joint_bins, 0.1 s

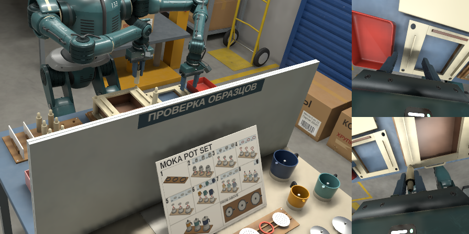R joints 90 -3 -89 105 -90 91 -73, 286 100 163, 0 0 -100, 1 -100 0, 21. L joints 96 83 -116 122 80 -73 41, 334 363 61, 0 0 -100, 1 -100 0, 64. Torso joints 358. Base. Camera 1571 -776 1067, -61 54 -58, 58 80 14

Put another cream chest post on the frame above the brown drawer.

127 127 126 127 127 127 129 30 128 128 128 128 128 128 128 149 128 128 128 128
